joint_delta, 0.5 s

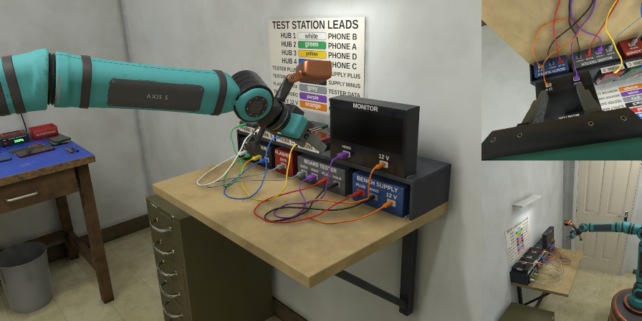R joints 16 3 100 20 30 -25, 828 -183 209, 76 -5 -65, 6 100 0, 55. Camera 67 -878 535, 59 74 -33, 77 -64 -7

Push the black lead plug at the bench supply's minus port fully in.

R409425491332664709500
